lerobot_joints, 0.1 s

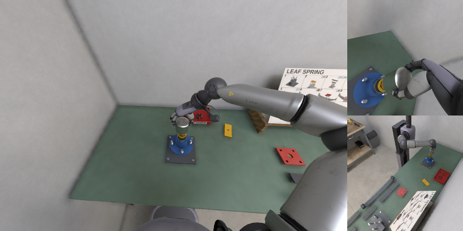R joints 123 43 63 106 138 53 134, 436 -12 245, 1 0 -100, -2 100 0, 51, tips 12 8 105, 20 71 105, 6 71 105, -9 36 47. Torso joints 834. Base. Head 4 49. Camera 127 3 645, 66 5 -75, 7 -100 0
{"j1.pos": 122.9, "j2.pos": 42.8, "j3.pos": 63.2, "j4.pos": 105.8, "j5.pos": 137.7, "j6.pos": 52.5, "j7.pos": 133.6, "grip.pos": 63, "thumb_x.pos": 12.5, "thumb_y.pos": 7.6, "thumb_z.pos": 104.5, "index_x.pos": 20.2, "index_y.pos": 71.0, "index_z.pos": 105.2, "middle_x.pos": 5.6, "middle_y.pos": 71.5, "middle_z.pos": 105.1, "ring_x.pos": -8.9, "ring_y.pos": 35.7, "ring_z.pos": 47.3, "t1.pos": 834.2, "forward.pos": 0.0, "left.pos": 0.0, "turn_left.pos": 0.0, "pan.pos": 4.3, "tilt.pos": 48.6}

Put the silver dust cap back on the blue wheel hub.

{"j1.pos": 122.9, "j2.pos": 43.9, "j3.pos": 62.7, "j4.pos": 107.4, "j5.pos": 137.3, "j6.pos": 52.1, "j7.pos": 133.7, "grip.pos": 45, "thumb_x.pos": 13.5, "thumb_y.pos": 28.8, "thumb_z.pos": 101.9, "index_x.pos": 19.1, "index_y.pos": 59.6, "index_z.pos": 104.1, "middle_x.pos": 5.5, "middle_y.pos": 60.8, "middle_z.pos": 103.2, "ring_x.pos": -8.4, "ring_y.pos": 35.3, "ring_z.pos": 47.6, "t1.pos": 834.3, "forward.pos": 0.0, "left.pos": -0.2, "turn_left.pos": 0.0, "pan.pos": 4.3, "tilt.pos": 48.6}
